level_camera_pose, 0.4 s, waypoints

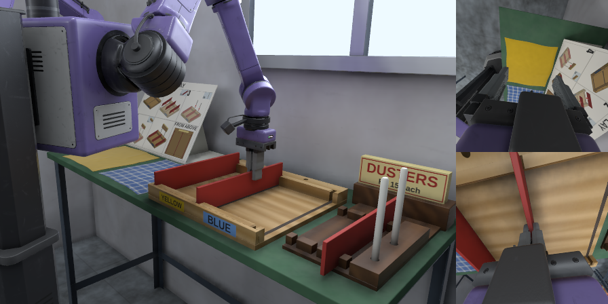R 74 294 918, 0 100 0, 70 0 -71, 7. L -485 99 1374, 0 100 0, 73 0 68, 94. Base. Camera 349, 0 25 97, 100 -2 0
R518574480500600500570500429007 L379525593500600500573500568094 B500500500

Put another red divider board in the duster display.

R518575480500600500570500429000
